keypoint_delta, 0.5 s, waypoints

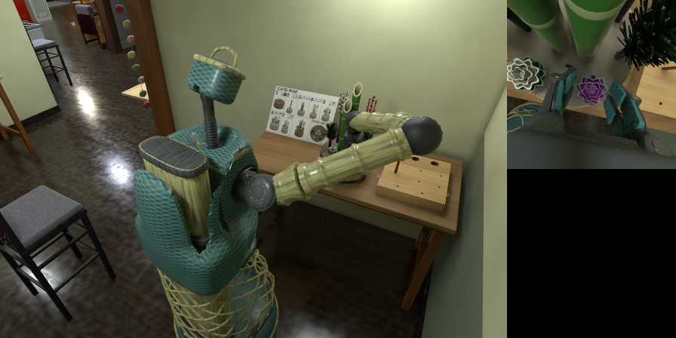R 462 904 1328, 16 95 28, 86 1 -50, 58. Base. Camera 1020, -2 59 80, 100 3 0

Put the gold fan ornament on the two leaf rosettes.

R506468481503498505504498505 B500500500
